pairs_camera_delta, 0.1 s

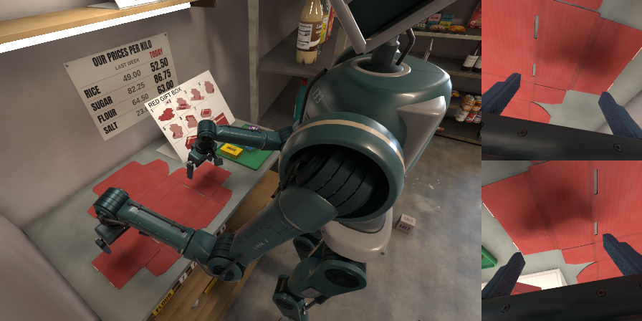R -162 26 926, -24 59 77, -56 57 -60, 110. L -352 225 706, -24 59 77, -55 57 -61, 110. Base. Camera 698, -5 -75 -66

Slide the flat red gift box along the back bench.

R: position x=+0 y=+0 z=+0 rotation rx=+0.1 ry=+0.0 rz=+0.0 grip=-40 | L: position x=+0 y=+0 z=+0 grip=-40
